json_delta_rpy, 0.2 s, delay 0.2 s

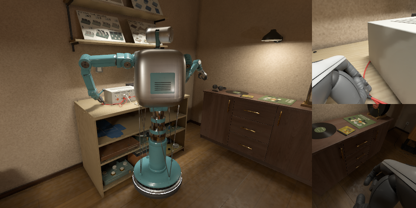R 493 -609 1028, 53 -4 -85, -57 -76 -31, 13, tips 17 27 106, 18 67 108, 7 43 74. L 324 487 831, 30 -51 -81, -86 -50 0, 0, tips 21 -44 80, 18 -45 124, 6 -44 75. Base. Camera -1218 235 1276, 94 -17 -29, -17 -99 1

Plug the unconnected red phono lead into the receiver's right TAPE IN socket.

{"left": {"position": {"x": 0.8, "y": 16.1, "z": -0.1}}}
